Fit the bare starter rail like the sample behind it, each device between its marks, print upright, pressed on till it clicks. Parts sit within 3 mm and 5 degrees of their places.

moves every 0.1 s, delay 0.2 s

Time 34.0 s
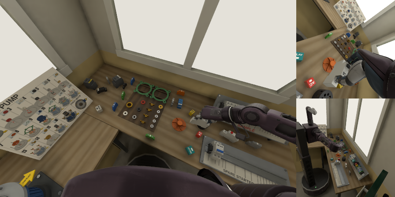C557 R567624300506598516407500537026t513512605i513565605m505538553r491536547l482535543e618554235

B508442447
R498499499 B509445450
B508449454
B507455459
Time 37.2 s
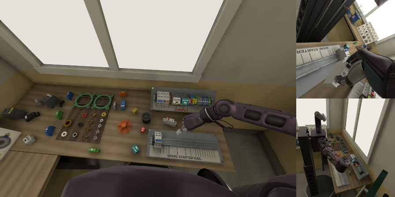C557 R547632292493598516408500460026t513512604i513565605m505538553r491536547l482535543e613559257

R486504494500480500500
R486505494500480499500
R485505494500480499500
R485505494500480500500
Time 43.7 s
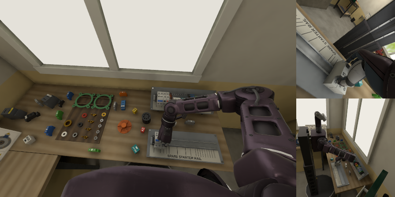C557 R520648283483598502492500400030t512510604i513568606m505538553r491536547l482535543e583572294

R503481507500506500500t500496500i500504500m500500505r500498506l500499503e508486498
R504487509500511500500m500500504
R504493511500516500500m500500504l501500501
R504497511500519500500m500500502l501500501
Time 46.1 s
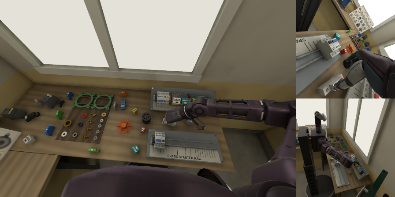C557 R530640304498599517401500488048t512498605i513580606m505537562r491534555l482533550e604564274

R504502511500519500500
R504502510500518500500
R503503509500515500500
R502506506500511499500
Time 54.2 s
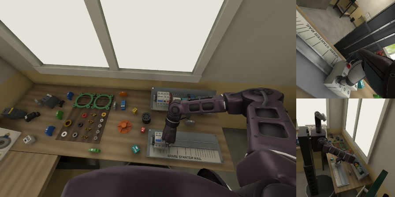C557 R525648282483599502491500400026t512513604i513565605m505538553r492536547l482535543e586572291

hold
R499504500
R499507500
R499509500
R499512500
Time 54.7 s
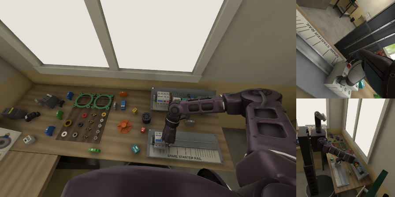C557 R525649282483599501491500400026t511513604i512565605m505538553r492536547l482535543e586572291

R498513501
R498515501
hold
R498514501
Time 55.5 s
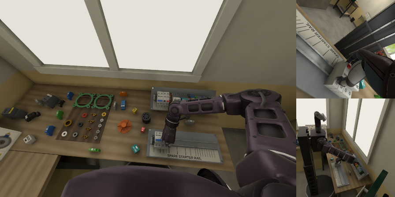C557 R525649282483599501491500400027t511511604i512564605m505538553r492536547l482535543e586573292

R499498500
R499497500
hold
hold
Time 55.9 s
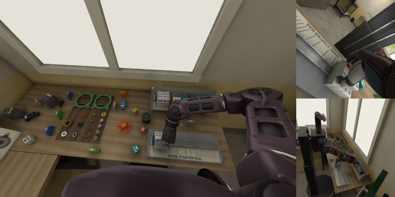C557 R525648282483599501491500400026t512512604i513565605m505538553r492536547l482535543e586571291

hold
R499499500t501508499i501491499
R499500500t499500500i500499500
R499499500t500498500i500502500
R499497500t500496500i500504500
R499488500t500490500i500510500m500499502r500500501l500500501
R498477501t501489500i500511500m500500505r500500503l500499503
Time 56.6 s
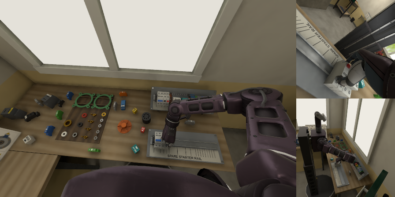C557 R525648282483599502491500400029t512511604i513567605m505538553r492536547l482535543e586571292

R492469507500503501500t501493500m500500505r500499503l500499502
R484467516500507502500i500503500m500500505r500498505l501499504
R475472527500513503500m500499504r500499503l500500503
R469478535501517503500i500499500m500499504r499500503e488490511
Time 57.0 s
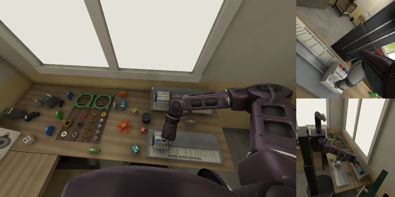C557 R523639284482598502488500401045t512501604i513578605m505538557r492535550l482534545e587567292

R467483536501519504500r500500502l500500501
R468485534502520505500r500500502l500500501
R471486532502520505500
R472486531502520504500r500499501
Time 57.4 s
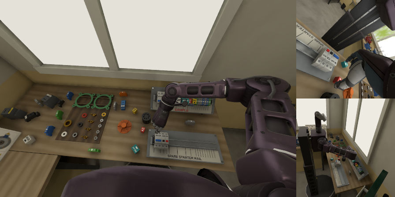C557 R511630298479597508466500406044t513500604i513578605m505536562r492535554l482534548e583564295

R472486531502520504500e488496508
R471487531503520504500l501499501e488494508
R470486532504520504500e486492509
R469485533504520504500e483493510
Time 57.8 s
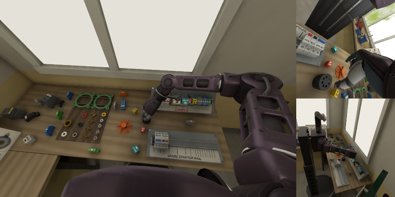C557 R500625311477596516441499419044t513500604i513578605m505537562r492534555l481534549e579563298

R468485533504518503500e480491511
R470486532504516502500e478492511
R474488527503513502500e481490509
R480490520502509502500e484493507
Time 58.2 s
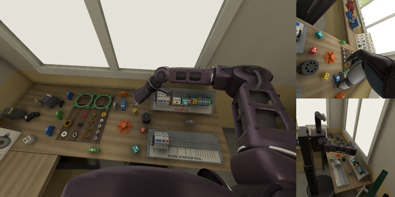C557 R488619325478594527422500437044t513501604i513578605m505537562r492534555l482533550e572560302

R488494511502505501500e490497504
Re497500501
hold
hold
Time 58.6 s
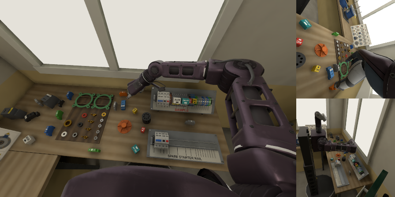C557 R482615332480593531416500446044t513501604i513578605m505537562r492534555l482533550e566557305

hold
hold
R499500498
hold
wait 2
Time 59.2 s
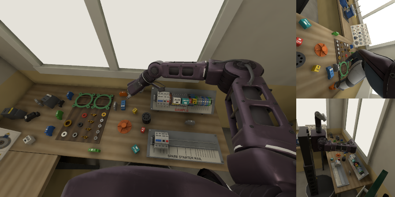C557 R482616332480593532416500446044t513501604i513578605m505537562r492534555l482533550e566557305

R499501499
R499507499e500506500
R499514499e500514500
R499522499e500522500
R499526500e499526500
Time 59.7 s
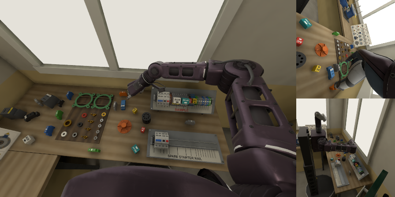C557 R482616332480593532416500446044t513501604i513578605m505537562r492534555l482533550e566557305

R499525500e499524500
R499522499e499522500
R499518499e500518500
R499517499e500517500
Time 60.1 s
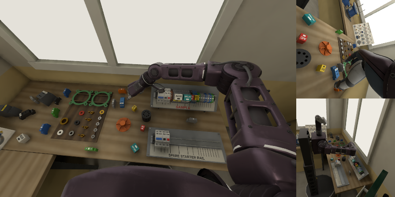C557 R482618332480593531416500446044t513501604i513578605m505537562r492534555l482533550e566558305

R499517499e500517500
R499515499e501516500
R499519499e500520500
R500519499e500519500
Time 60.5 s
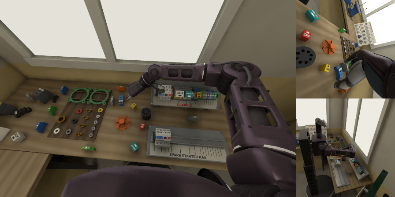C557 R482618332480593532416500446044t513501604i513578605m505537562r492534555l482533550e566558305

R499518499e500518500
R499517499e500518500
R499517499e500518500
R499513500e501514500
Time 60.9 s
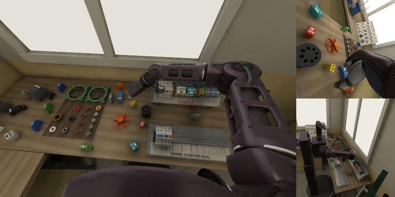C557 R482618332480593532416500446044t513501604i513578605m505537562r492534555l482533550e566558305

Re501510500
R499501499
hold
hold
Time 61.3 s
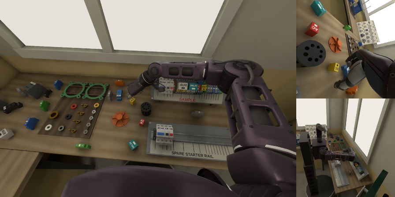C557 R482616332480593532416500446044t513501604i513578605m505537562r492534555l482533550e566557305

hold
R499499500
R496492503500501500500
R492486507500503500500
R484489516501507501500
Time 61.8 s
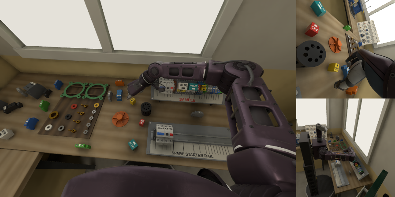C557 R482616332480593532416500446044t513501604i513578605m505537562r492534555l482533550e566558305

R478498524503511501500e478495507
R472504530504515501500e470494508
R470506532504518501500e467493507
R470506532504519502500e464494506
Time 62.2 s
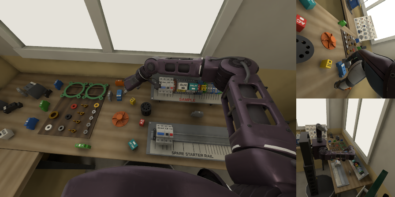C557 R476612338482592534411500454044t513501604i513578605m505537562r492534555l482533550e561555307

R471507532505520502500
R471506532505519501500
R471507531505518500500
R472506529505516500500e460516497
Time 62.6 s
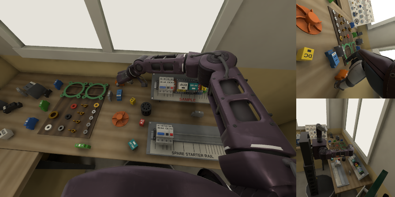C557 R465615351490590543403500477044t513501604i513578605m505537562r492534555l482533550e546553309

R476506525504512501500e467526496
R486508517502508501500e479522495
R493510509502505500500e486517497
R497506503e494511498
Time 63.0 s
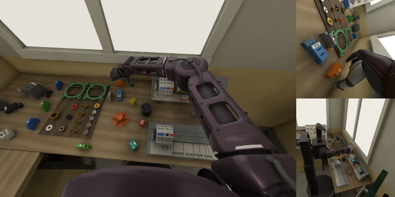C557 R455618363499588548400500498044t513501604i513578605m505537562r492534555l482533550e531559309

R498504500e497508499
hold
hold
hold
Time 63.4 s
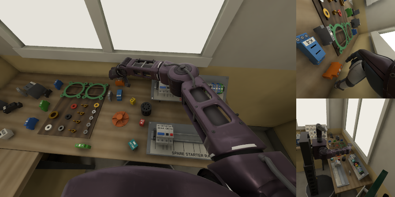C557 R453620366501587550400500503044t513501604i513578605m505537562r492534555l482533550e527563308

hold
hold
R501500499
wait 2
R500499499
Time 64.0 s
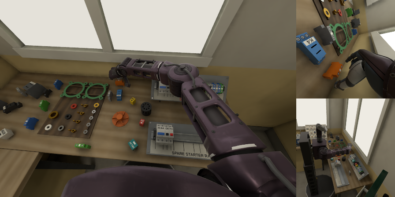C557 R454620366501587550400500503044t513501604i513578605m505537562r492534555l482533550e528563308

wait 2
R499506499
R499511499e498516497
R499513499e498518496
R500510499e499515497
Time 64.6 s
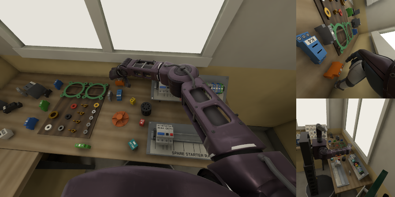C557 R454621366501587550400500503044t513501604i513578605m505537562r492534555l482533550e528563308

R500506499e499507498
R500502499
hold
hold
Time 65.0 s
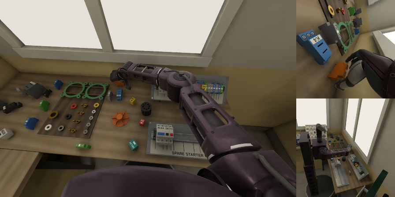C557 R454625366501587550400500503044t513501604i513578605m505537562r492534555l482533550e527569306

Rt500506500i500495500
Rt500512500i500489500
Rt500511500i500489500
Rt500510500i500489500
Rt500509500i500488500
Rt500509500i500495500
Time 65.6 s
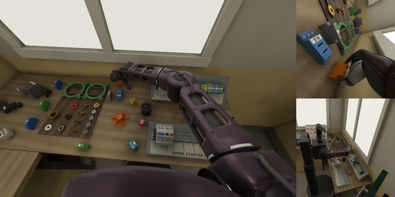C557 R454625366501587550400500503030t513510604i513568606m505537562r492534555l482533550e527569306

Rt500502500i500495499
Rt501507498i501489497m500500498r500500498l500500498
R500498499t501512497i502484496m500500497
R500488499r500500497l501500498
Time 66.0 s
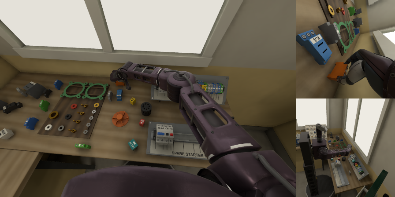C557 R454625366501587550400500503024t512514605i512565606m505537562r492534555l482533550e527569306

R500476498500499500500m500500497l501500498e508493503
R503463495500498500500r500500498
R509456489500496500500m500500497r500500498l500500498
R520456480500492500500
